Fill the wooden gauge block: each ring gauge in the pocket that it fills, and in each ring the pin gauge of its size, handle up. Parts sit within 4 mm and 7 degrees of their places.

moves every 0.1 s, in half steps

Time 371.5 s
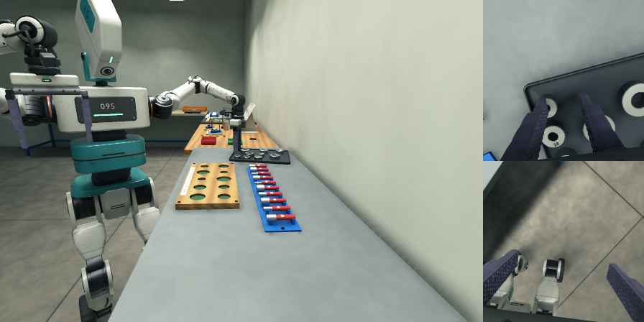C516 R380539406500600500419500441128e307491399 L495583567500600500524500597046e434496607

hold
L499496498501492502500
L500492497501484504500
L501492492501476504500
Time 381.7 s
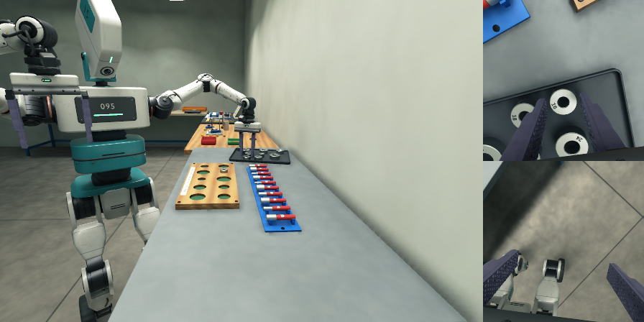C516 R380539406500600500419500441128e307491399 L508587557500600501403500524047e450494598

L499520498
L499510498
L500504500
hold
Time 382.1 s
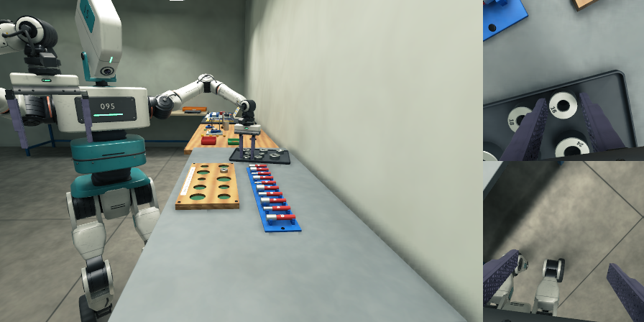C516 R380539406500600500419500441128e307491399 L508589557500600500403500524047e450495597

L500500500499500498483
hold
L500498500500500500500
hold
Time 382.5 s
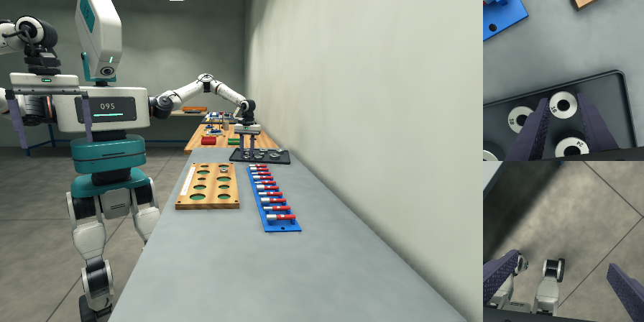C516 R380539406500600500419500441128e307491399 L508589557500600500403500524039e450495597

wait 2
L500498500
L500480500
L500460497
L496456481
